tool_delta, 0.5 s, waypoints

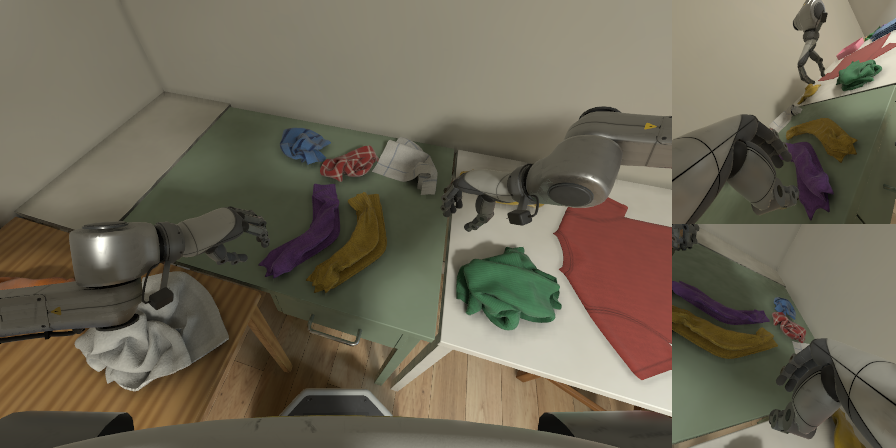R 262 485 376, 0 100 0, -54 0 84, 34, tips 14 26 134, 25 76 136, 7 76 135, -12 76 131. L -169 494 304, 26 94 22, -71 34 -61, 34, tips 14 -26 134, 25 -76 135, 7 -75 136, -11 -77 131. Base. Head 0 53. Camera 1389, 0 80 60, 100 0 0

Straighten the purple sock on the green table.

R500500501500500500501t500500500i500500500m500500500r500500500 L512513590483498492500t500499500i500500500m500500500r500500500 B500500500 E500500
